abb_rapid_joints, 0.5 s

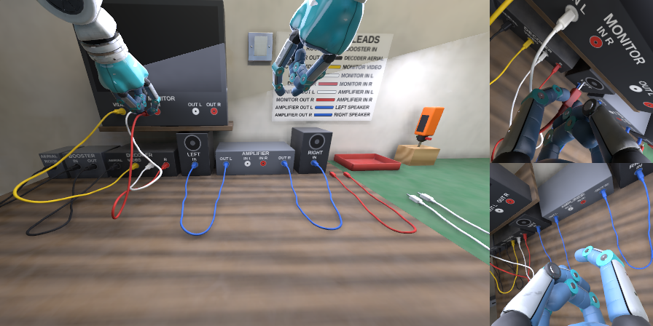R joints 102 55 -78 120 -111 68 72, 485 -78 1083, 60 26 -76, -69 -31 -65, 0, tips 0 18 96, 15 0 123, 0 -16 68, -15 0 123. L joints 104 64 -97 105 -111 60 74, 589 242 1040, 62 2 -78, 78 3 62, 0, tips 0 -18 96, 12 0 122, 0 16 68, -8 0 120. Torso joints 427. Base. Head 0 20. Camera 170 0 1060, 94 0 -35, 0 -100 0
T_ROB_R: MoveAbsJ [101.6,54.9,-77.9,120.5,-111.1,67.7,71.9], vmax, fine, tool0;
T_ROB_R: g_MoveTo 0.0;
T_ROB_R: Set_thumb [0.0,17.6,95.9];
T_ROB_R: Set_index [15.4,0.0,123.1];
T_ROB_R: Set_middle [0.0,-16.2,68.0];
T_ROB_R: Set_ring [-15.1,0.0,123.1];
T_ROB_L: MoveAbsJ [103.7,64.0,-96.6,105.0,-110.6,59.7,74.3], vmax, fine, tool0;
T_ROB_L: g_MoveTo 0.0;
T_ROB_L: Set_thumb [0.0,-17.7,95.9];
T_ROB_L: Set_index [11.9,0.0,122.1];
T_ROB_L: Set_middle [0.0,16.4,67.7];
T_ROB_L: Set_ring [-7.8,0.0,119.9];
Set_torso [426.7];
Set_base [0.0,0.0,0.0];
Set_head [0.1,20.1];

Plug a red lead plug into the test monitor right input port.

T_ROB_R: MoveAbsJ [101.7,54.8,-77.9,120.4,-111.1,67.7,71.9], vmax, fine, tool0;
T_ROB_R: Set_thumb [0.0,23.7,85.3];
T_ROB_R: Set_index [15.3,0.0,123.1];
T_ROB_R: Set_middle [0.0,-17.2,77.6];
T_ROB_R: Set_ring [-15.0,0.0,123.1];
T_ROB_L: MoveAbsJ [101.6,59.6,-95.8,92.1,-107.8,58.4,68.3], vmax, fine, tool0;
T_ROB_L: Set_thumb [0.0,-23.2,85.0];
T_ROB_L: Set_index [-5.8,0.0,111.5];
T_ROB_L: Set_middle [0.0,16.7,77.2];
T_ROB_L: Set_ring [8.0,0.0,109.3];
Set_base [0.1,0.0,0.0];
